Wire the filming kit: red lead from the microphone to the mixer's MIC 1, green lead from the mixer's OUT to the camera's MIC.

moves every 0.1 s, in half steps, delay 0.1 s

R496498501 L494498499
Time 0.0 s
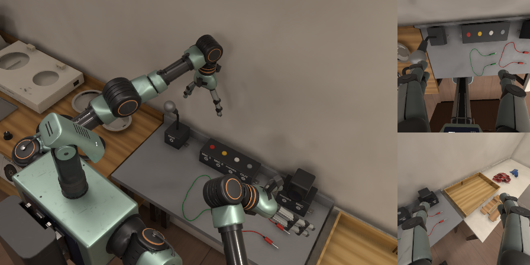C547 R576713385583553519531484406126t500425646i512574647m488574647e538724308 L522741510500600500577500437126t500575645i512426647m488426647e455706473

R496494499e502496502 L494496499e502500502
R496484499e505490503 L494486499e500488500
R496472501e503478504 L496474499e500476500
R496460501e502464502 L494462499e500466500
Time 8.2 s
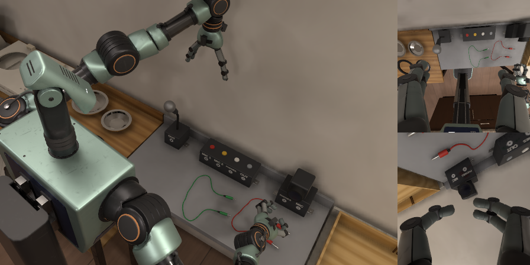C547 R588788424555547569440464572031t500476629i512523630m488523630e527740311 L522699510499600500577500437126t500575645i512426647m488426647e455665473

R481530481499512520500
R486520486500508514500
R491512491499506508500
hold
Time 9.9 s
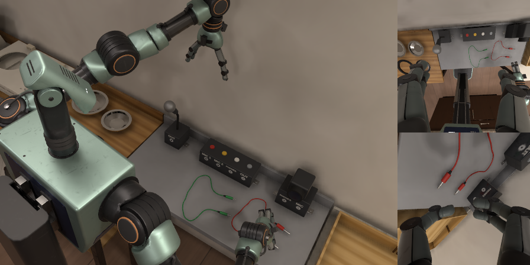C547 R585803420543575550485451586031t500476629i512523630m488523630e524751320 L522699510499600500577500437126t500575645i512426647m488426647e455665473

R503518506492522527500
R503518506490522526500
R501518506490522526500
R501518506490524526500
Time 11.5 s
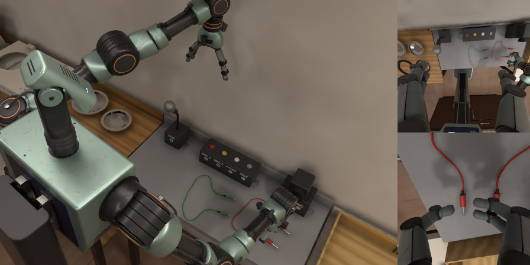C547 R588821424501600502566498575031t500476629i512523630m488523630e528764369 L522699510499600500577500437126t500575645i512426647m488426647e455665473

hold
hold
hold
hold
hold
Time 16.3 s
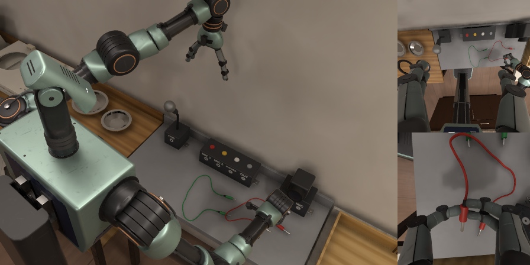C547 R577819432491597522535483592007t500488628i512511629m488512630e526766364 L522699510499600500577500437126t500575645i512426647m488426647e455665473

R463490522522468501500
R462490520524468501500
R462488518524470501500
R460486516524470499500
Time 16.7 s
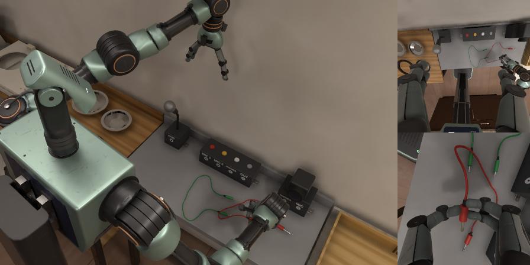C547 R571818437485593533516469594007t500488628i512511629m488512630e524767360 L522699510499600500577500437126t500575645i512426647m488426647e455665473

R460482516524472499500
R458482516524472499500
R460480516526472498500
R460480514526472498500
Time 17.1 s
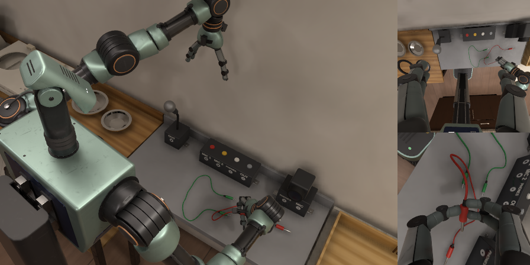C547 R561814441476585546493451587007t500488628i512511629m488512630e522768355 L522699510499600500577500437126t500575645i512426647m488426647e455665473

R460478514526474496500
R461478512526476496500
R469482509520482497500
R480488505512490498500
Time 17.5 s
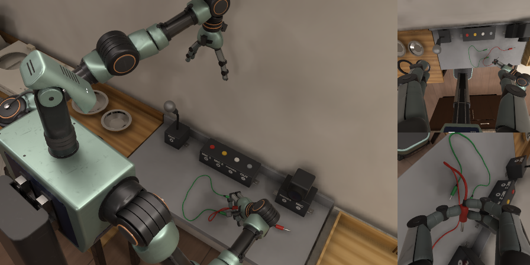C547 R553810444469577556476436573007t500488628i512511629m488512630e520768351 L522699510499600500577500437126t500575645i512426647m488426647e455665473

R488492504506494501500
hold
hold
hold
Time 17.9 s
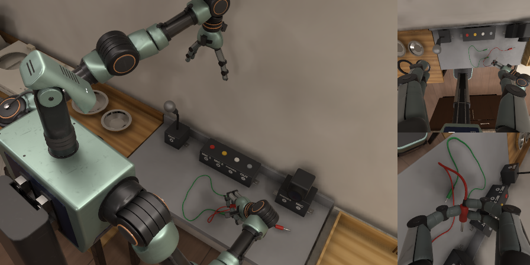C547 R552809445466574558474433570007t500488628i512511629m488512630e519768350 L522699510499600500577500437126t500575645i512426647m488426647e455665473

hold
L492498497
B500499505
B499496516
B499492531
B499489545
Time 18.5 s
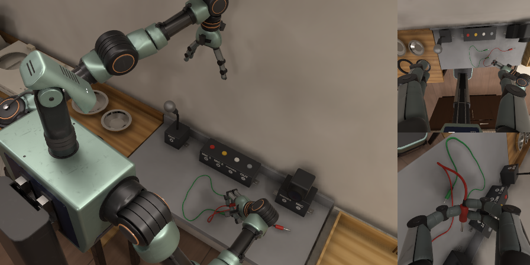C547 R551809447465574557473433570007t500488628i512511629m488512630e521768351 L520699512499600500579500438126t500575645i512426647m488426647e454664473

B499486556
B498484566
B498483571
B499482573
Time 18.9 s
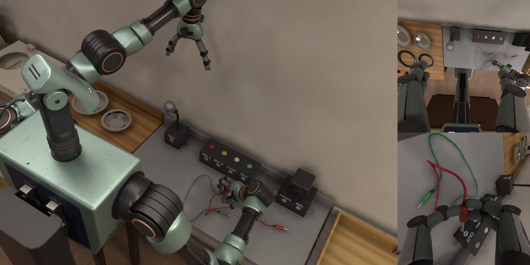C547 R544809462456574551462434564007t500488628i512511629m488512630e529768363 L503699521499600500588500452126t500575645i512426647m488426647e444665473

B499482572
B499484568
B498486559
B499488549
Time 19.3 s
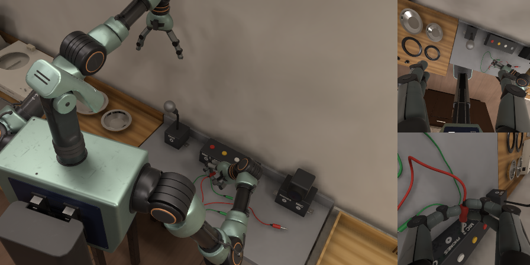C547 R531809481447574540449434555007t500488628i512511629m488512630e538768381 L479699530500600500596500471126t500575645i512426647m488426647e431664470

R497496496 B499491536
B499495523
hold
hold
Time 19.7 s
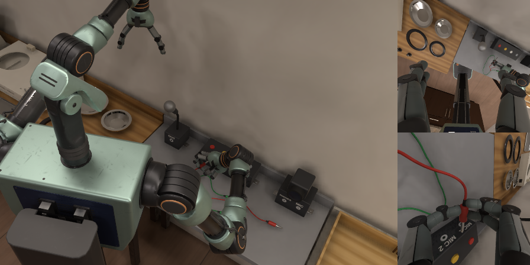C547 R523809489442574534443434549007t500488628i512511629m488512630e541768391 L465699532500600500598500483126t500575645i512426647m488426647e424664467

hold
hold
hold
hold
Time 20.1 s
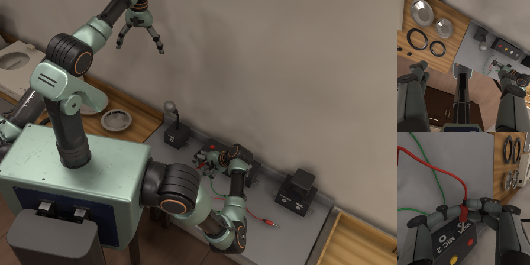C547 R522808489442574534443434548007t500488628i512511629m488512630e541768391 L464699532500600500599500483126t500575645i512426647m488426647e424664467

R493504497504498501500
R486514498508494501500
R478530499516492502500
R474542504523488503500
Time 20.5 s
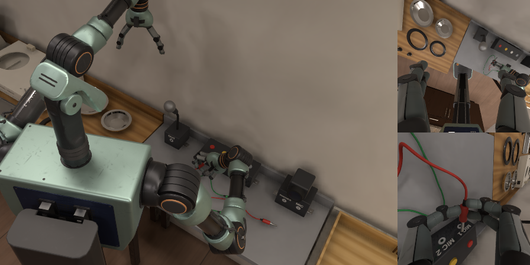C547 R521810489441573535442432545007t500488628i512511629m488512630e540769390 L465699532499600500598500483126t500575645i512426647m488426647e424664467

R484548514527486504500
R498546527529486504500
R508534529521492503500
R512520525508496501500
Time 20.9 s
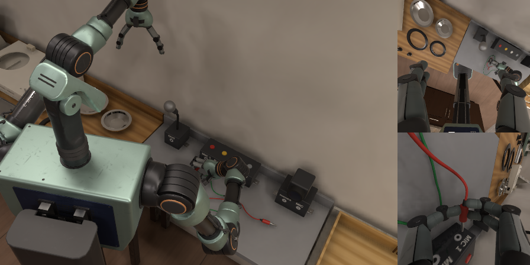C547 R518820493435564542441423526007t500488628i512511629m488512630e535771392 L464699532500600500598500483126t500575645i512426647m488426647e424664467

R508510515504498499500
R503504506
R500500500
hold
